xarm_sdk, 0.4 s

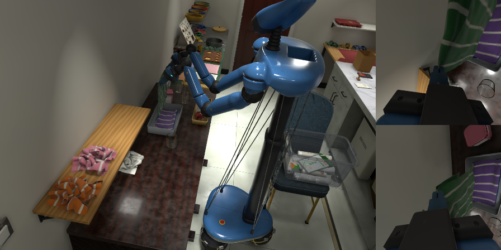R 713 -258 391, 70 11 -71, -70 -11 -70, 3. L 672 0 391, 69 11 -71, -70 -11 -70, 3. Base. Camera 76 1583 1247, 19 -80 -57, -96 -29 7
right.set_servo_cartesian([712.9, -258.0, 390.7, -135.3, 0.0, -81.1])
right.set_gripper_position(24)
left.set_servo_cartesian([672.1, 0.1, 391.1, -135.4, 0.1, -81.3])
left.set_gripper_position(25)
base.move(0.0, 0.0, 0.0)

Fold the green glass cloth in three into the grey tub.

right.set_servo_cartesian([731.9, -264.2, 392.8, -135.1, 0.0, -81.1])
right.set_gripper_position(42)
left.set_servo_cartesian([690.2, -6.9, 392.9, -135.1, -0.1, -80.9])
left.set_gripper_position(46)
